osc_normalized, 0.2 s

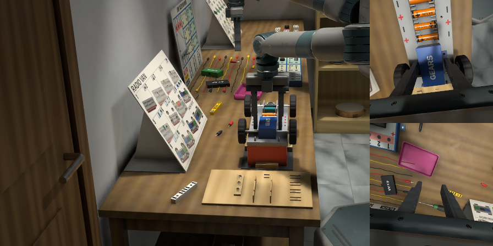R 502 -404 231, -1 1 -100, 27 96 1, 49. L 571 190 116, 0 0 -100, -94 35 0, 65. Base. Camera 1076 1739 760, -14 -92 -36, -98 18 -6

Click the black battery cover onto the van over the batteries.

[0.046, -0.267, -0.133, -0.002, -0.009, 0.069, 0.09, -0.002, 0.007, 0.105, -0.012, -0.001, 0.000, -0.02, 0.000, 0.000, 0.000]
